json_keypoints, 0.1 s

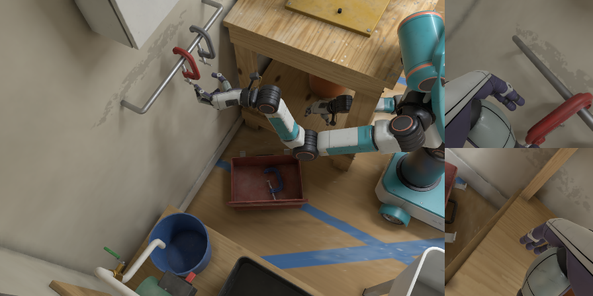R 520 -1 295, 0 0 -100, 100 0 0, 93, tips 15 -10 122, 21 103 119, 4 105 123, -13 105 119, -28 101 98. L 788 405 952, 94 -33 -9, -33 -95 1, 58, tips 15 -9 122, 24 -81 123, 6 -84 123, -9 -31 78, -18 -32 70. Camera 235 950 2009, 32 -31 -89, -85 -52 -12
{"right": {"points": [520.1, -0.6, 414.7, 463.4, -0.6, 294.8, 576.5, -0.6, 294.7], "thumb": [14.8, -9.7, 122.0], "index": [21.3, 103.4, 119.1], "middle": [3.9, 105.1, 122.9], "ring": [-12.6, 105.4, 119.5], "little": [-28.4, 101.5, 98.4]}, "left": {"points": [675.3, 444.0, 962.3, 775.6, 368.0, 952.1, 801.1, 442.1, 951.7], "thumb": [15.1, -9.1, 122.3], "index": [23.8, -81.2, 122.8], "middle": [6.1, -83.7, 122.6], "ring": [-8.5, -31.1, 78.1], "little": [-18.2, -31.9, 70.0]}}

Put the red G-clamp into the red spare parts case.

{"right": {"points": [520.0, -0.7, 414.6, 463.3, -0.7, 294.7, 576.4, -0.6, 294.6]}, "left": {"points": [712.1, 429.6, 972.4, 813.7, 357.4, 962.3, 836.6, 424.1, 961.9], "thumb": [15.1, -12.1, 122.3], "index": [23.8, -75.2, 122.8], "middle": [6.1, -78.6, 122.6], "ring": [-8.6, -31.3, 77.6], "little": [-18.1, -32.1, 70.5]}}
